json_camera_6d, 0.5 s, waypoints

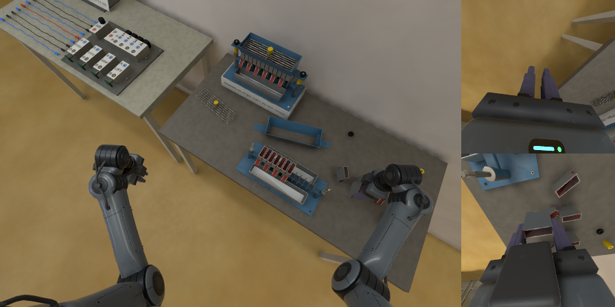R 509 141 811, 0 36 93, 56 -78 30, 54. L -332 87 781, 0 37 93, 17 -92 36, 17. Base. Camera 966, 0 -36 -93
{"right": {"position": [0.509, 0.141, 0.811], "rotation": [-0.830, -0.518, 0.205, 0.557, -0.775, 0.298], "gripper": 0.054}, "left": {"position": [-0.332, 0.087, 0.781], "rotation": [-0.986, -0.154, 0.061, 0.166, -0.918, 0.360], "gripper": 0.017}, "base": [0.000, 0.000, 0.000]}

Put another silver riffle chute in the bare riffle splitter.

{"right": {"position": [0.340, 0.061, 0.797], "rotation": [-0.831, -0.519, 0.203, 0.557, -0.775, 0.300], "gripper": 0.049}, "left": {"position": [-0.332, 0.087, 0.781], "rotation": [-0.986, -0.153, 0.062, 0.165, -0.918, 0.360], "gripper": 0.017}, "base": [0.000, 0.000, 0.000]}
